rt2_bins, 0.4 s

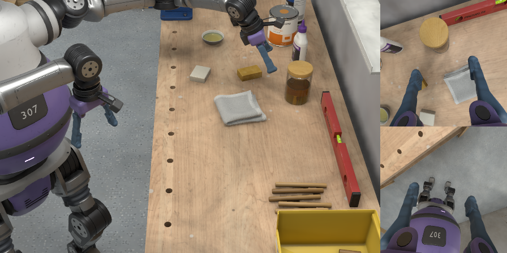R 444 29 224, 0 0 -100, 0 -100 0, 100. L 506 653 170, 33 32 -89, 71 -70 1, 100. Camera 1396 -564 1167, -54 53 -65, 71 71 -2

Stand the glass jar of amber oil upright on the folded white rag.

0 128 128 128 128 128 128 0 135 150 128 147 112 117 0
